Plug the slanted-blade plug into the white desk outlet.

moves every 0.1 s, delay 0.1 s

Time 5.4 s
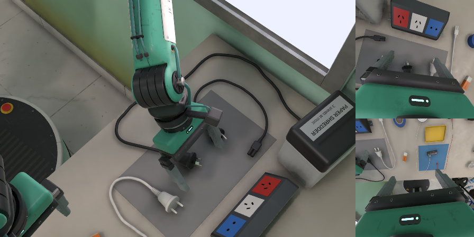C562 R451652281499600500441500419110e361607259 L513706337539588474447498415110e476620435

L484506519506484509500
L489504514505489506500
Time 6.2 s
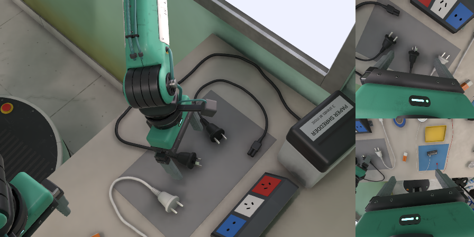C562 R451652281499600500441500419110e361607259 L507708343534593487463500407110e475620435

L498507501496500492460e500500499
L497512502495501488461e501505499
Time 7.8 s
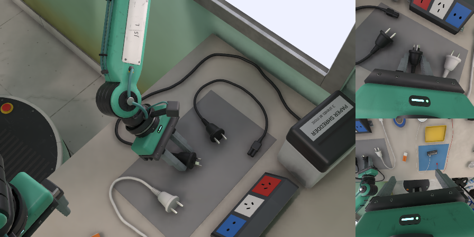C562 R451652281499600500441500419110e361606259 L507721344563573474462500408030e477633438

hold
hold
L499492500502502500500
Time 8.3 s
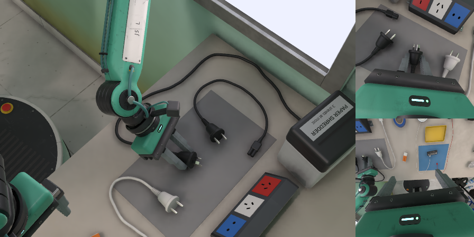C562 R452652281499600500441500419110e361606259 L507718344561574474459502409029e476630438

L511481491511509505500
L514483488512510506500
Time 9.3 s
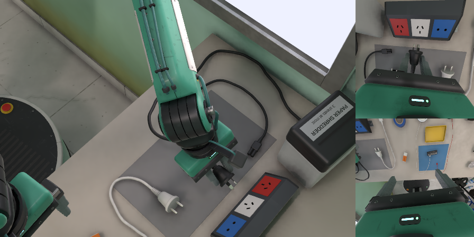C562 R452652281499600500441500419110e361607259 L526709330536593492427523436029e474623417

L510501490510509504500
L506501494507506503500
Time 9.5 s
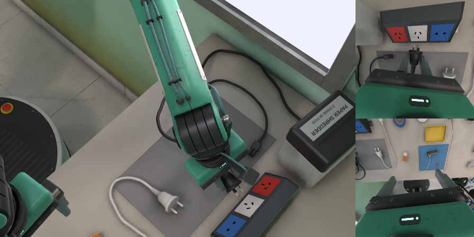C562 R451652281499600500441500419110e361607259 L529709327531595497421524443029e472626410

L502500497504503502500
L501499500501502500500
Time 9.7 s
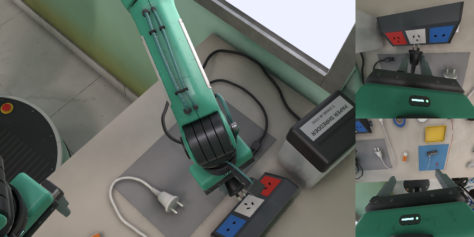C562 R451652281499600500441500419110e361607259 L530709326529596501418525448029e470629404

hold
L499499501
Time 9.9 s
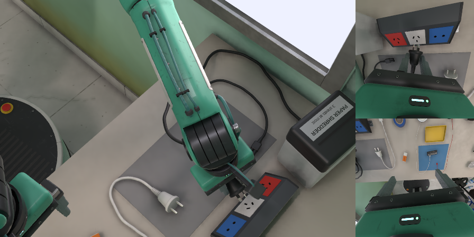C562 R451652281499600500441500419110e361607259 L530709326529596500418525449029e470629404

hold
hold
hold
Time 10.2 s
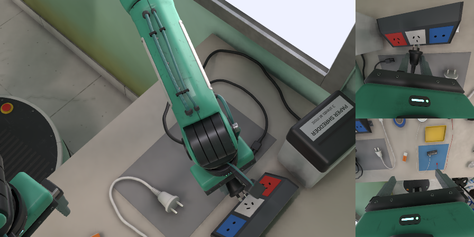C562 R451652281499600500441500419110e361607259 L530710326529596500418525448029e470629404

L502500499501500500500
L505501498
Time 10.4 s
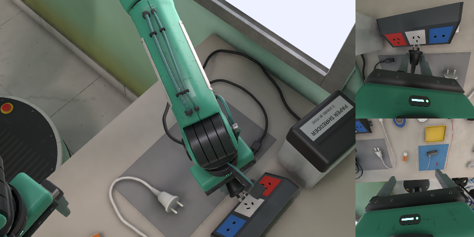C562 R451652281499600500441500419110e361607259 L531710326529596500418525448029e470629404

L504502498501500499500
L502502499
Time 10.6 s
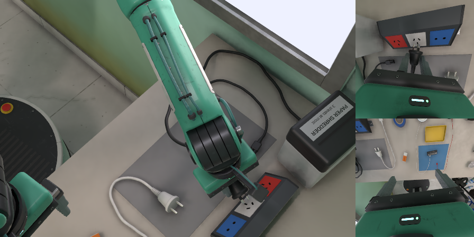C562 R451652281499600500441500419110e361607259 L532710325529596501418526449029e470631402

L500501499
Re502502501 L500501499e496504491
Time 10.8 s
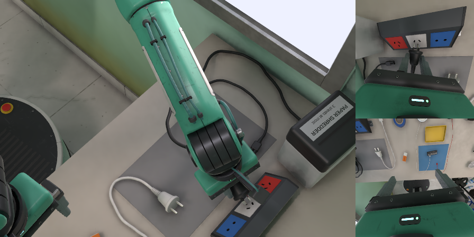C562 R451652281499600500441500419110e361607259 L533711325530595501418527449029e469632401

L501501500
L501501499
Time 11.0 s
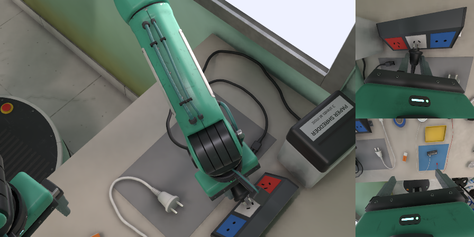C562 R451652281499600500441500419110e361607259 L533711324530595501418527449029e469632400

L501500498
L502499496
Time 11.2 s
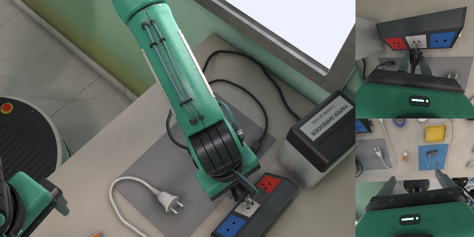C562 R451651281499600500441500419110e361607259 L533711324530595502418526449029e469632399

L502498495
L503498494
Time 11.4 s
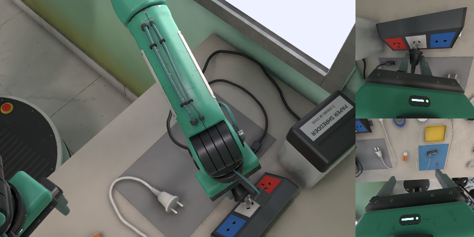C562 R451651281499600500441500419110e361607259 L533711324529596502418526449029e468633398

L503498494
L503498493
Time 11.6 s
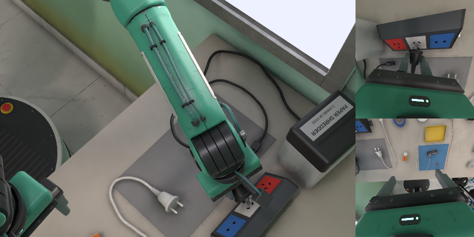C562 R451651281499600500441500419110e362607259 L533711324528596503418526449029e468633397

R500500500 L504498492
L504499492
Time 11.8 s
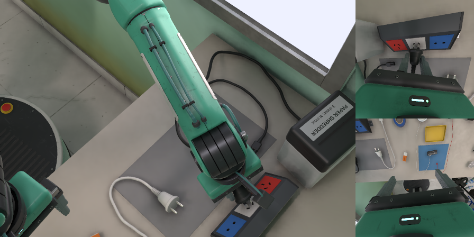C562 R451651281499600500441500419110e362607259 L534710323529596502418526449029e467633396

L502500495
R499499500 L503501495
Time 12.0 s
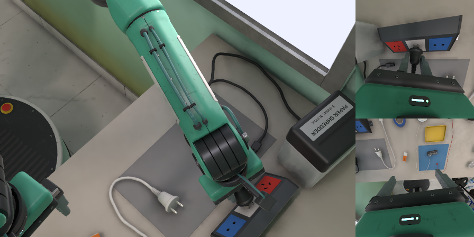C562 R451652281499600500441500419110e362607259 L534710322528596503418526448029e467634395

hold
hold
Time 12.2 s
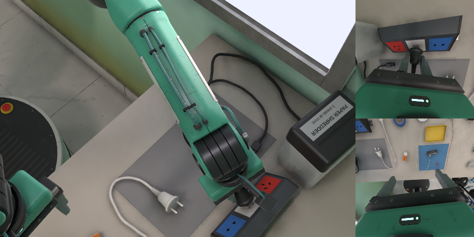C562 R451651281499600500441500419110e362607259 L534710322528596503418526448029e466634394

hold
hold
hold
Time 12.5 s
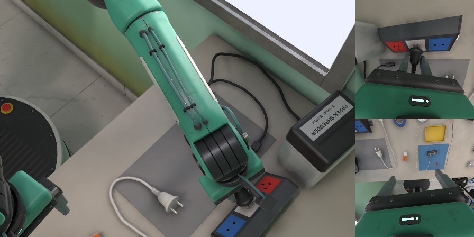C562 R451651281499600500441500419110e362607259 L534710322528596503418526448029e466634394

L504502494
L505502493
L505503493
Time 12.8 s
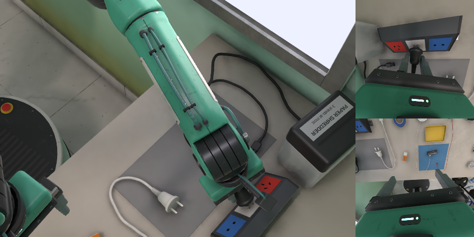C562 R451651281499600500441500419110e362607259 L534710322528596502418526448029e466635393

L503502495
L502501495
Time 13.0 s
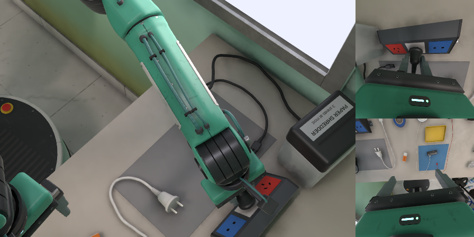C562 R451652281499600500441500419110e362607259 L535711321529596503418526448029e465636392

hold
L502501496
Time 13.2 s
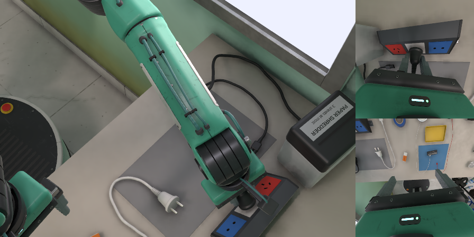C562 R451651281499600500442500419110e362607259 L535711321529596503419526448029e465636391

hold
hold
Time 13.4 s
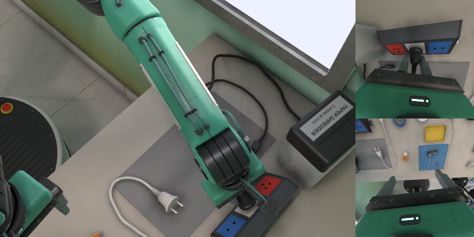C562 R451651281499600500441500419110e362607259 L535711321529596503419526448029e465636391

L504503495
L505506494
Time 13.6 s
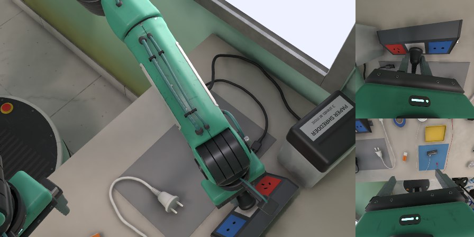C562 R451651281499600500441500419110e362607259 L535711321529596503418526448029e465636391

L506508493
L507509492
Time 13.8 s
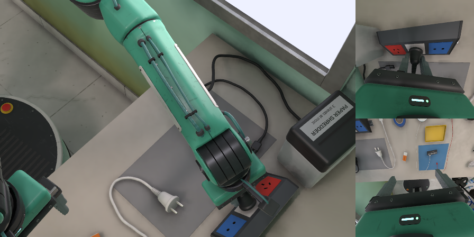C562 R451651281499600500441500419110e362607259 L536711320529596503418526448029e464637390

L506509493
L506509493
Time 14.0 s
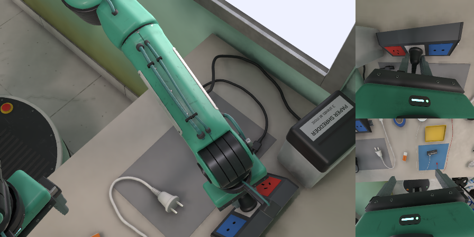C562 R451651281499600500441500419110e362607259 L536712320529596503418526448029e463639388

L506509493498501498500
R502502499 L506508494
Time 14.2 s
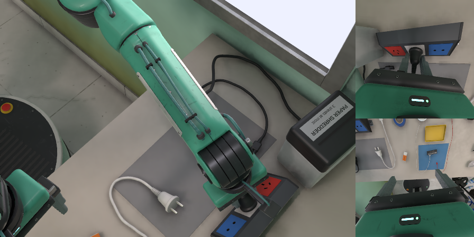C562 R451651282500600500441500419110e362607259 L536712320529596503418526448029e462640387

L504505496
R502501499 L502502498
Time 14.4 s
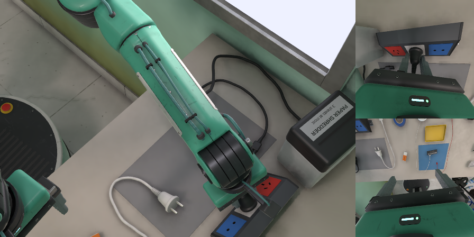C562 R451651281499600500441500419110e362607259 L536712320529596503419526448029e463639388

L500500499
L498498500
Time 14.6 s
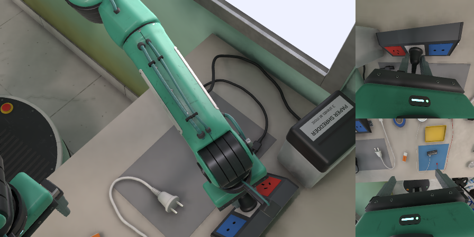C562 R452652281499600500441500419110e362607259 L536712320529596503419526448029e464639389

R498498501 L498497500
hold
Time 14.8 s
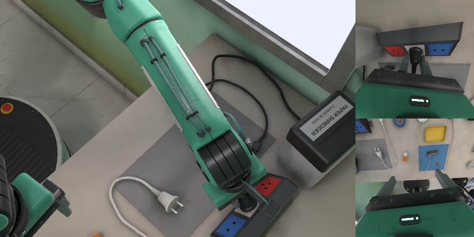C562 R452652281499600500441500419110e362607259 L536712320529596502419526448029e465637391

L498497499
L498497500
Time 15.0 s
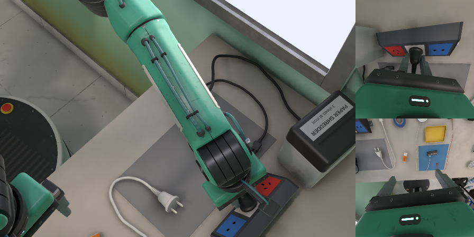C562 R452652281499600500441500419110e361607259 L536712320529596502418526448029e466637392

hold
L498497500
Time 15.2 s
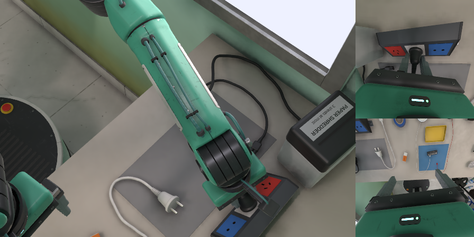C562 R452652281499600500442500419110e361607259 L536712320530596501418526448029e466636392

L498497500500500499533
hold
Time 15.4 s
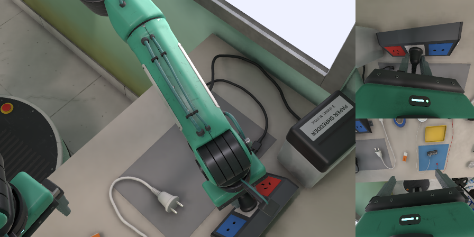C562 R452652281499600500442500419110e361607259 L536712320530596501419526448030e466636392

hold
hold
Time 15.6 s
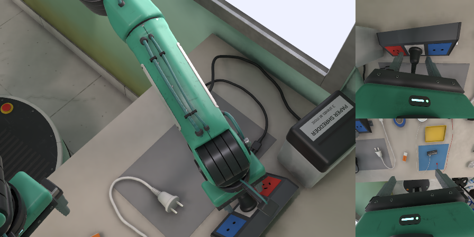C562 R451651281499600500441500419110e361607259 L536711320530595502419527448062e465636392

L499499501
L497493501
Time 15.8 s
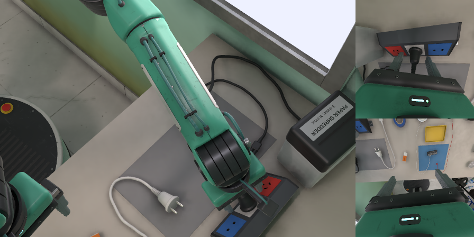C562 R451652281499600500441500419110e361607259 L536712320530595502419527448062e465636392

L494485501
Re503502502 L491475501e502483504
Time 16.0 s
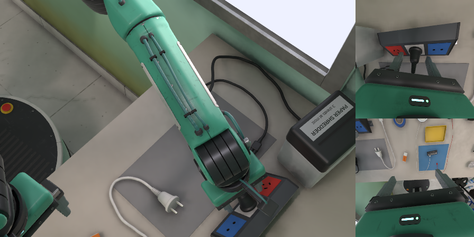C562 R452652281499600500441500419110e361607259 L535709320530595501419527448062e466634394

L489468501e501478505
L488465501e501479506
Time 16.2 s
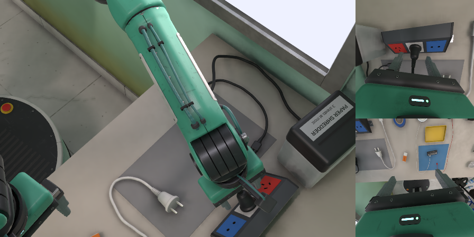C562 R451652281499600500441500419110e361607259 L534704320531595501419527448062e467631395

L488467501e501484505
L492476501e499489501
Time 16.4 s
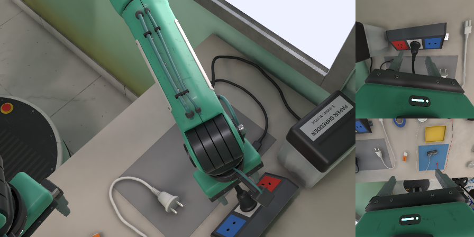C562 R451651281499600500441500419110e361607259 L531697320531595501419527448062e467625397

L495485501
L496493500
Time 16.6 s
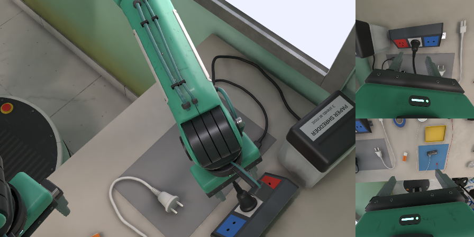C562 R451651281499600500441500419110e361607259 L530692320530595501419527448062e468622399

hold
hold
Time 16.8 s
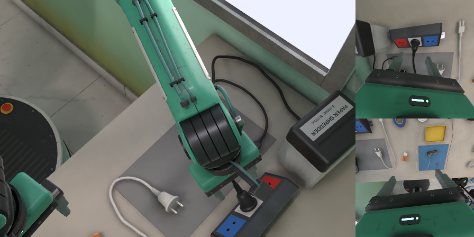C562 R451652281499600500441500419110e361607259 L529691320530595501419527448062e468621399

L499499501
hold
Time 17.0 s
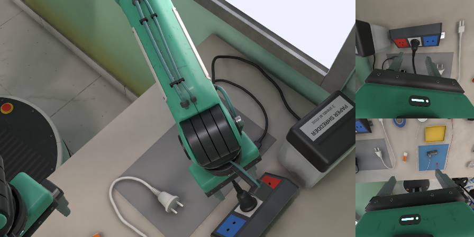C562 R451652281499600500441500419110e361607259 L529691320530595501419527448062e468620399

hold
hold
